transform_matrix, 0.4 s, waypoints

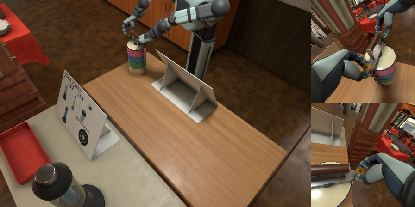R 522 -9 252, 17 34 -93, 90 -43 1, 18, tips 13 23 104, 20 54 105, 5 54 106, -8 36 47. L 482 138 251, -13 -37 -92, -94 34 -1, 16, tips 12 -24 104, 21 -53 106, 6 -53 105, -8 -35 47. Base. Camera 929 1106 979, -31 -55 -77, -89 46 2
right matrix: 0.396 0.903 0.168 0.522 0.838 -0.430 0.335 -0.009 0.375 0.008 -0.927 0.252; gripper: 0.018; thumb: 0.013 0.023 0.104; index: 0.020 0.054 0.105; middle: 0.005 0.054 0.106; ring: -0.008 0.036 0.047
left matrix: -0.319 -0.939 -0.131 0.482 -0.862 0.344 -0.372 0.138 0.395 -0.006 -0.919 0.251; gripper: 0.016; thumb: 0.012 -0.024 0.104; index: 0.021 -0.053 0.106; middle: 0.006 -0.053 0.105; ring: -0.008 -0.035 0.047
base: 0.000 0.000 0.000

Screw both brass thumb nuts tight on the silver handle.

right matrix: 0.626 0.734 0.262 0.521 0.681 -0.679 0.274 -0.011 0.379 0.007 -0.925 0.252; gripper: 0.003; thumb: 0.014 0.032 0.102; index: 0.019 0.049 0.104; middle: 0.005 0.048 0.103; ring: -0.008 0.036 0.046
left matrix: -0.569 -0.791 -0.225 0.482 -0.726 0.611 -0.315 0.137 0.387 -0.016 -0.922 0.251; gripper: 0.001; thumb: 0.014 -0.037 0.100; index: 0.019 -0.043 0.103; middle: 0.005 -0.048 0.103
